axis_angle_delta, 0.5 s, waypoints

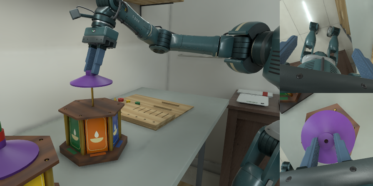R 586 -330 257, 33 9 -94, 27 -96 0, 29. L 349 27 452, 0 0 -100, 0 -100 0, 110. Base. Camera 749 263 345, -46 -85 -26, -88 48 1

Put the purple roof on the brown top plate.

right position: 0.0 0.1 -7.1; rotation: 0.02 1.00 0.05 1.5; gripper: 0.0
left position: 0.2 0.0 -0.1; rotation: 0.29 0.95 0.09 0.1
base: 0.0 0.0 0.0
